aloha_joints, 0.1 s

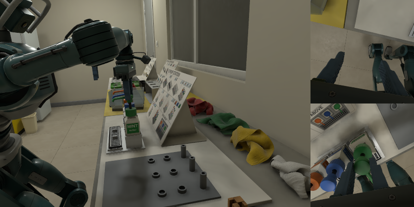R joints 106 39 -93 108 -77 93 -81, 419 -133 219, 2 0 -100, -48 -88 -1, 27. L joints 104 70 -79 124 -73 107 -134, 343 287 252, 1 0 -100, -18 -98 0, 65. Torso joints 319. Base. Camera 241 -903 392, 33 91 -26, 93 -36 -5
[1.811, 1.225, -1.381, 2.156, -1.267, 1.861, -2.334, 0.59, 1.858, 0.674, -1.620, 1.892, -1.338, 1.619, -1.421, 0.25, 0.319, 0.000, 0.000, 0.000]

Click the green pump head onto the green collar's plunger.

[1.810, 1.219, -1.382, 2.149, -1.268, 1.862, -2.335, 0.59, 1.827, 0.678, -1.638, 1.903, -1.365, 1.595, -1.419, 0.15, 0.318, 0.000, 0.000, 0.000]
